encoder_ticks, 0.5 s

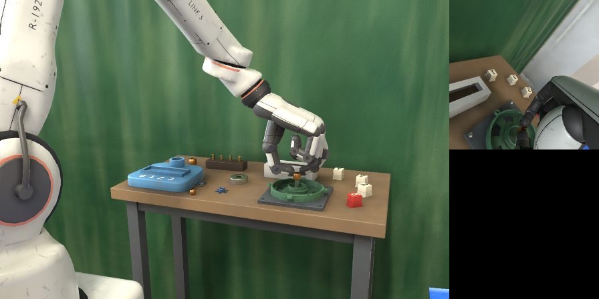R joints 17 14 113 -67 50 85, 570 -277 46, 3 -5 -100, 23 -97 5, 2, tips 24 48 155, 26 79 157, 9 64 89, -15 61 80, -31 60 72. Torso joints 447. Camera -265 -370 315, 93 29 -24, 29 -96 -3
2244,2212,3337,1288,2615,3011,2,24,48,155,26,79,157,9,64,89,-15,61,80,-31,60,72,447

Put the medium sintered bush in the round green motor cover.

2244,2232,3350,1270,2598,3048,0,28,79,138,32,51,138,9,64,89,-14,61,80,-31,59,72,445
